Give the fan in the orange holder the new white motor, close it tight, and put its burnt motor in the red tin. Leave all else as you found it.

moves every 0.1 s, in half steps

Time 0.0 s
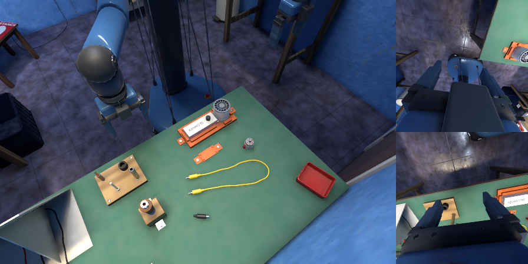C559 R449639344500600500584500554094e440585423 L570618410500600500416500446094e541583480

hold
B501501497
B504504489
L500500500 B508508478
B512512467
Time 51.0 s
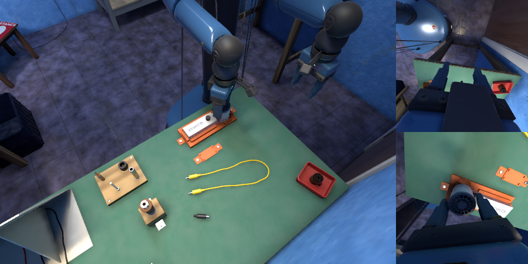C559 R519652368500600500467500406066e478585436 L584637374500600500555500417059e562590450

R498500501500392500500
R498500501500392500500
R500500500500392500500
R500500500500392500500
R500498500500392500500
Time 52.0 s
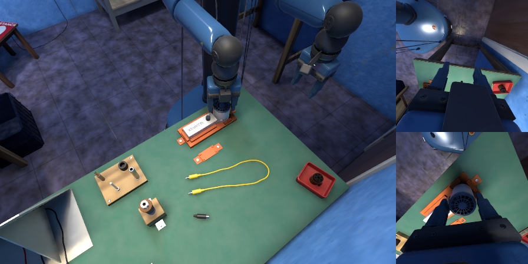C559 R519652368500600500599500516066e478585436 L584637374500600500555500417059e562590450

R501500502500392500500
R500498500498392501500
R500498500498392501500
R500500500501392502500
R500500500501392502500
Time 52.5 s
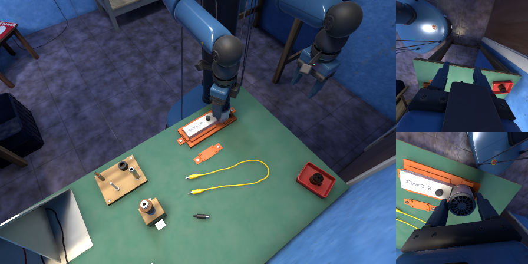C559 R519652368500600500536500593066e478585436 L584637374500600500555500417059e562590450

R500500500500392500500
R500500500500392500500
R500500500500392500500
R500498500500398500500
R500500500500438500500
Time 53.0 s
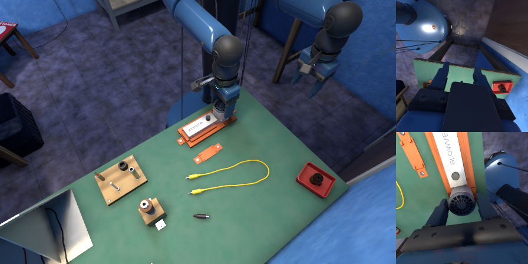C559 R519652368500600500444500583066e478585436 L584637374500600500555500417059e562590450

R500500500500480500500
hold
R500498500500500500500
hold
R500500500500500500460
R500500500500500500460
R498500501500500500460
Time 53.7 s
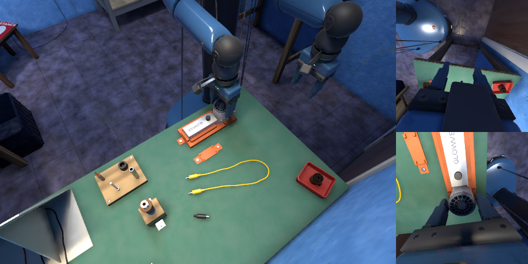C559 R519652368500600500440500580066e478584436 L584637374500600500555500417059e562590450

hold
R500500500500500500490
R500500500500500500490
R500500500500508500490
R500500500500546500500
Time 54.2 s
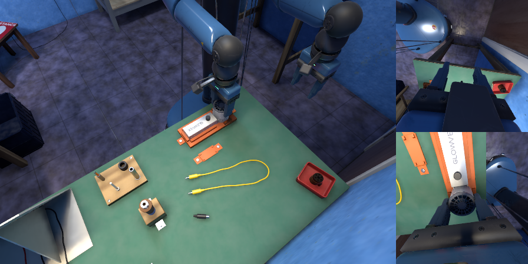C559 R519652368500600500446500584056e478584436 L584637374500600500555500417059e562590450

R500500500500584500500
R500500500500600500500
R500500500500604500500
R500500500500604500500
R500500500500604500500
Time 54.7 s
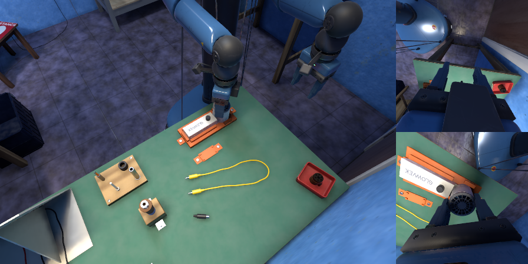C559 R519652368500600500538500592056e478584436 L584637374500600500555500417059e562590450

R500500500500604500500
R500500500500604500500
R500500500500606500500
R500500500500606500500
R500500500500604500500
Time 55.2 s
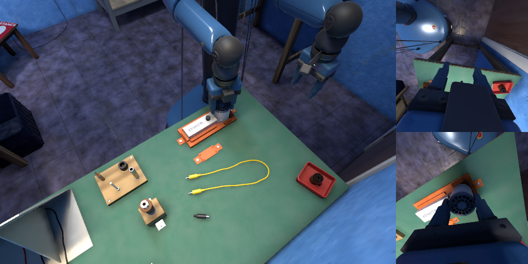C559 R519652368500600500598500517056e478584436 L584637374500600500555500417059e562590450

R500500500500604500500
R500500500500604500500
R500500500500604500500
R500500500500604500500
R498500501500606500500
